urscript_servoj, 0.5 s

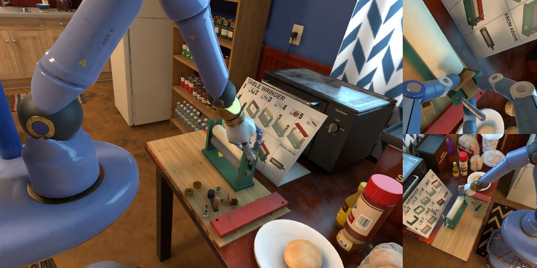R joints 22 28 19 124 39 -7 11, 578 -36 172, 57 0 -82, 43 -85 30, 27, tips 0 -23 146, 17 10 144, -19 11 147. Torso joints 557. Base. Camera 101 -522 606, 44 74 -51, 88 -46 9
servoj([0.3824, 0.4893, 0.3330, 2.1603, 0.6832, -0.1245, 0.1851])
rq_move(206)
set_thumb([0.000, -0.023, 0.146])
set_index([0.017, 0.010, 0.144])
set_middle([-0.019, 0.011, 0.147])
set_torso([0.557])
set_base([0.000, 0.000, 0.0000])

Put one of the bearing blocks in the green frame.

servoj([0.3867, 0.4903, 0.3377, 2.1627, 0.6802, -0.1276, 0.1862])
rq_move(201)
set_thumb([0.000, -0.024, 0.146])
set_index([0.018, 0.011, 0.144])
set_middle([-0.021, 0.012, 0.147])
